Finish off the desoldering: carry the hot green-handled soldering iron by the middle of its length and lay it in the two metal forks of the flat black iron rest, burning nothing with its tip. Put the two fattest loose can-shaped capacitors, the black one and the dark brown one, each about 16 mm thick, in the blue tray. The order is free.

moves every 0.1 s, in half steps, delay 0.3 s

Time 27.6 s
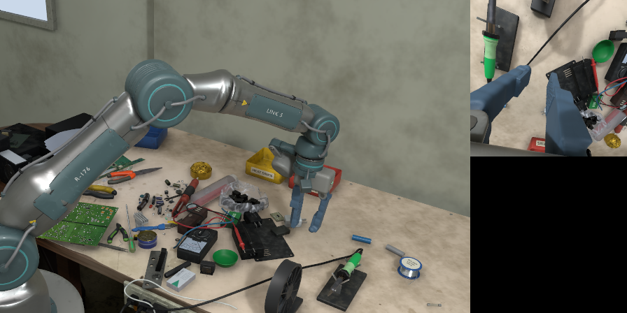C526 R544682535494600496410497544032e467591498

R399496547503494499500
R399496547503494499500
R400498546502494501500
R398500545502494501503
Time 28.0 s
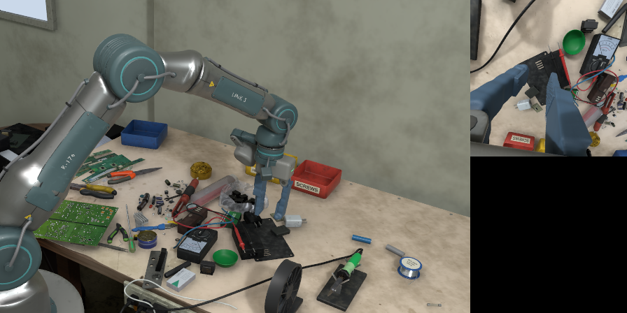C526 R523682545496600496408498540036e453580500

R397498547503494499500
R397498547503494499500
R399500547503494499500
R400504546502494501500
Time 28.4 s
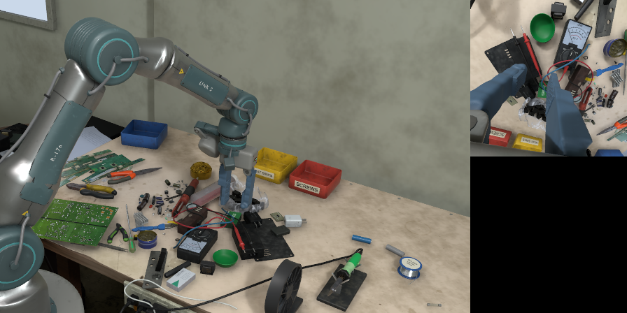C526 R502682555497600497407499536039e441573502

R400508546502496501500
R401514546503496499503
R401522546503494499500
R402530544
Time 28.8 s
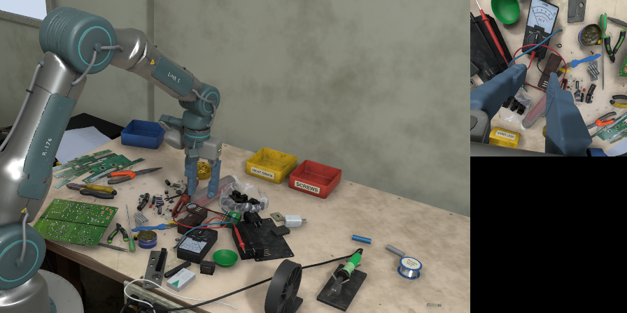C526 R481683566499600498405500532039e431570504

R405538541502496501500
R410542541504496501500
R420546536504496501500
R433548530
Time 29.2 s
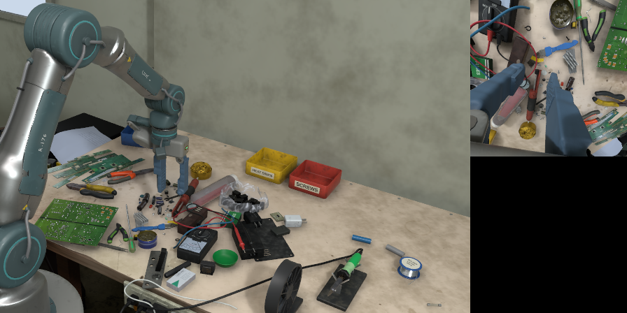C526 R460688576500600498404501529042e423569508

R456546520502498501500
R478538509
R491524501
R496510499
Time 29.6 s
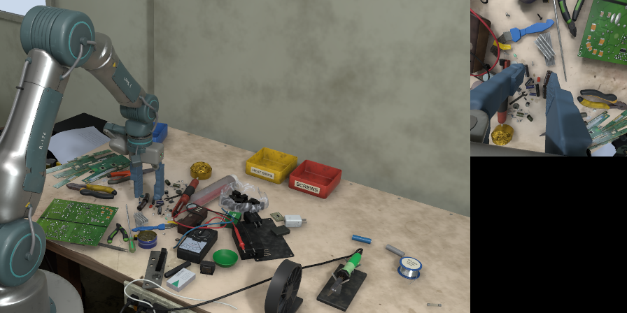C526 R445699584500600499404500527042e418572515

hold
hold
hold
hold
